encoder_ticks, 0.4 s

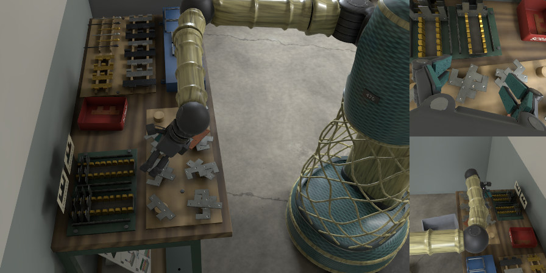R joints 96 41 84 98 63 98 109, 853 -252 82, 33 -43 -84, -80 -59 -1, 105. Torso joints 562. Camera 1198 470 1038, -40 -54 -74, -80 60 -1
3142,2514,2999,3165,2769,3159,3293,105,562

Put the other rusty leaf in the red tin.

3096,2628,3088,3292,2974,3175,3458,105,564
